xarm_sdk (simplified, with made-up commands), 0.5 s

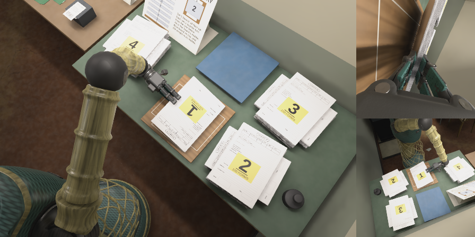R 709 -283 91, -32 -90 -31, -11 -29 95, 11. Base. Camera 278 -555 1160, 30 19 -93, 38 -92 -7
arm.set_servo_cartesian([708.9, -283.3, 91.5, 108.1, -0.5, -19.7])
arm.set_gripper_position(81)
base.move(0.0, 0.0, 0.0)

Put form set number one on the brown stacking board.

arm.set_servo_cartesian([710.5, -280.0, 64.2, 118.2, -0.2, -19.7])
arm.set_gripper_position(245)
base.move(0.1, 0.0, 0.0)
